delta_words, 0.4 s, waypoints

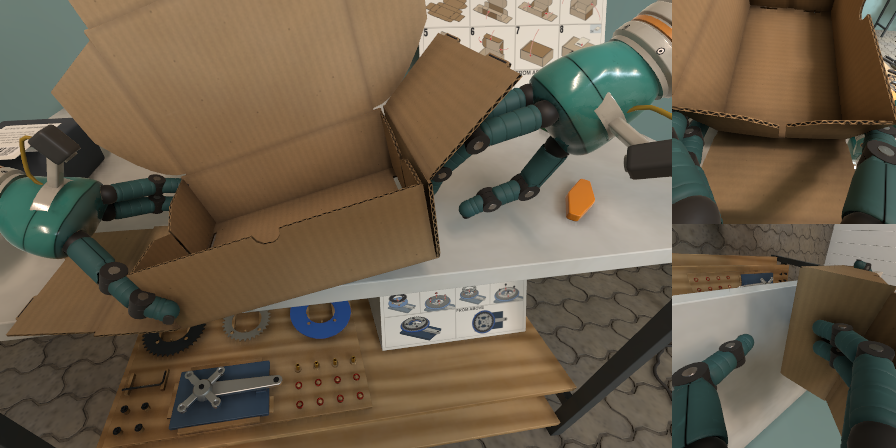R 111 165 256, -68 73 7, -72 -64 -25, 60, tips 0 -40 146, 12 36 148, -12 38 147. L -151 225 247, 90 42 10, 11 0 -99, 126, tips 0 84 140, 12 -87 137, -12 -84 141. Base. Head -8 39. Camera 1044, 0 63 78, 100 0 0

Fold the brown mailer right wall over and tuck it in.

R right 5 down 5 near 1 tipright 1 open 13t500499500i500512500m500512500 L right 5 down 1 away 1 tipaway 0t500480509i500512506m500518507 B500500500
